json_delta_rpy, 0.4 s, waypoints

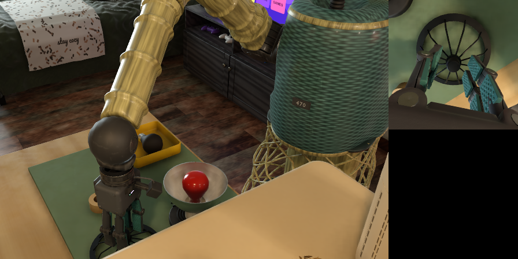R 900 -66 74, -1 0 -100, 98 22 -1, 48. Camera 1309 424 731, -67 -51 -54, -61 79 1

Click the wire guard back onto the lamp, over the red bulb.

{"arm": {"position": {"x": 0.7, "y": -0.7, "z": 0.0}, "grip": 0.00}}
